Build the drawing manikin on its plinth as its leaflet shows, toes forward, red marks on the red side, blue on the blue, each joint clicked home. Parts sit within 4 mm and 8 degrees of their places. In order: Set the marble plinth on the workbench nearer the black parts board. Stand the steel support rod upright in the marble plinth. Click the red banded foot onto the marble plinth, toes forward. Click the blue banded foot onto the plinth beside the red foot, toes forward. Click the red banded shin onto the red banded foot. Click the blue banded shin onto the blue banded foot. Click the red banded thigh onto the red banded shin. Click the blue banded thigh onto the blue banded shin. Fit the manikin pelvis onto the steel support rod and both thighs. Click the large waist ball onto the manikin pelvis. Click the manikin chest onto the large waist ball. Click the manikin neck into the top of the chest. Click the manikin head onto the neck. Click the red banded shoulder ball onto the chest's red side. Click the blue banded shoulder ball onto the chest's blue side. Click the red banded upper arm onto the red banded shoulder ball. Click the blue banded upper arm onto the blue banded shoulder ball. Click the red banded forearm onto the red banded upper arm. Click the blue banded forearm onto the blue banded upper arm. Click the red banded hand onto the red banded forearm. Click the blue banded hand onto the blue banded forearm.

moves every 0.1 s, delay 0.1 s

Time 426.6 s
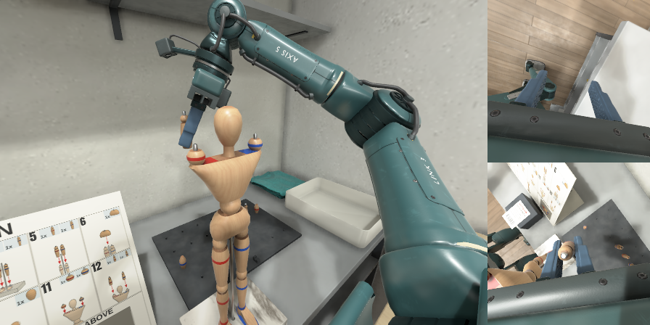C520 R476515341459591490474499597018e559507334 L380590176500600500429500570065e406501237 E460520

R509474477500495500500
R508487477499497500500
R508499479499498500500
R507506482500499500500e511501497
R504506489
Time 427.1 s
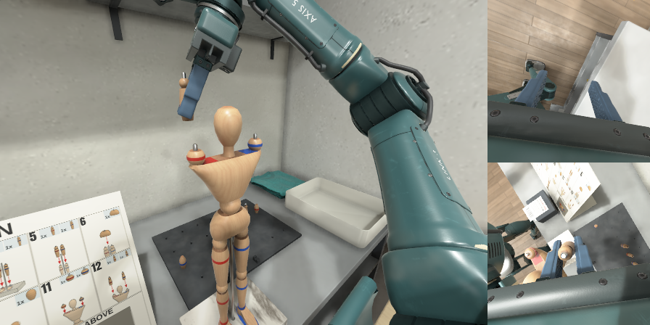C520 R480506330460591487468500595018e560504332 L380590176500600500429500570065e406501237 E460520

hold
hold
hold
R502500493
R505501484
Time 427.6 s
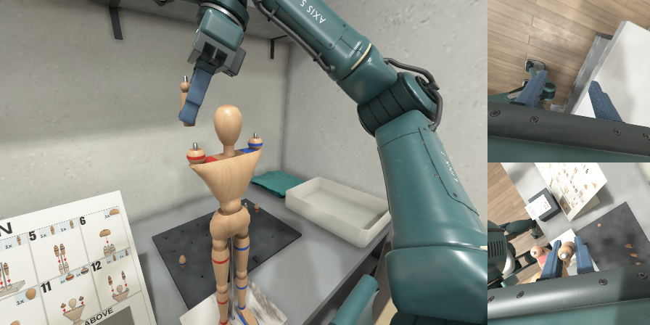C520 R481507327460591487468499595018e562504332 L380590176500600500429500570065e406501237 E460520

R509501475500500499500
R511501470499500499500
R510501473
R507501480
R504503488
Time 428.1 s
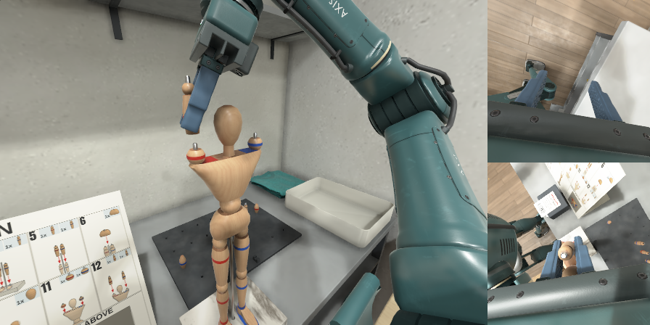C520 R485508315461591487468500595018e566504330 L380590176500600500429500570065e406501237 E460520

R502505494
R501506498
R500506500
hold
R500502500
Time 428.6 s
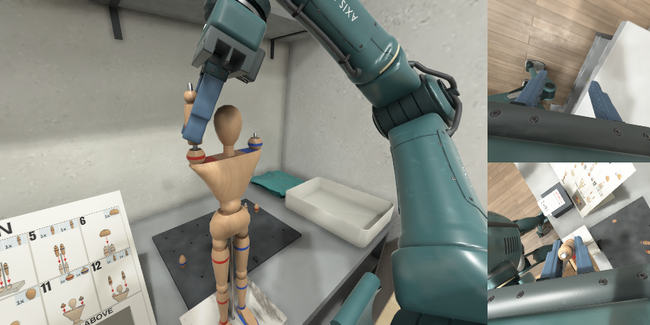C520 R487510311461591486468500595018e567505330 L380590176500600500429500570065e406501237 E460520

hold
hold
R500504501
R500508500e504501499
R500509500
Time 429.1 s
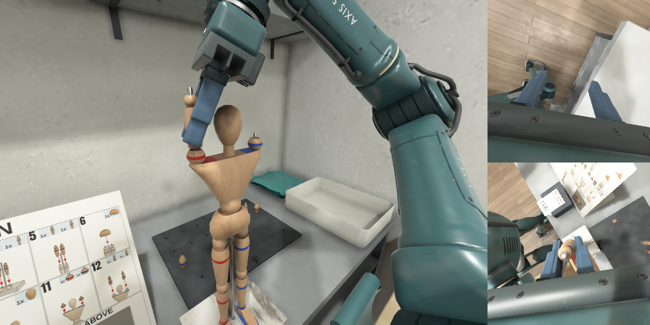C520 R487511311461591486468500595018e568505331 L380590176500600500429500570065e406501237 E460520

R500511501
hold
R501511502
hold
hold
R500506502
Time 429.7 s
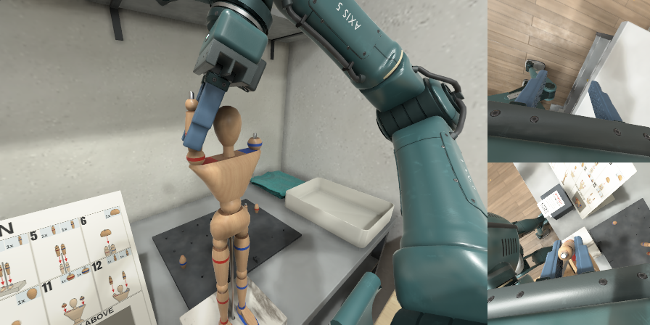C520 R487512311459590487468500595018e569506331 L380590176500600500429500570065e406501237 E460520

R500502502
R500500501
R500498501
hold
R500498500
